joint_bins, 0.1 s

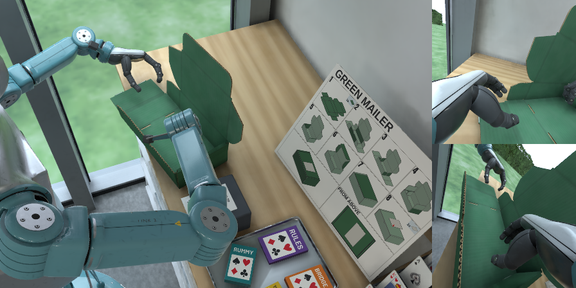R joints 70 26 -83 96 49 -54 29, 504 -14 873, 0 0 -100, 70 71 -1, 39, tips 15 20 124, 21 74 125, 4 74 125. L joints 27 27 -2 71 87 -63 -4, 552 247 868, -4 -85 -52, -100 5 0, 56, tips 15 -12 125, 21 -82 125, 4 -82 125. Torso joints 317. Base. Camera 70 -698 1908, 38 49 -79, 79 -62 -1

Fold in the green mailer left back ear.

124 126 127 123 124 132 128 178 128 123 128 128 132 128 128 133 128 134 124 125 120 126 130 126 148 128 128 128 128 128 128 128 128 128 128 128 128 128
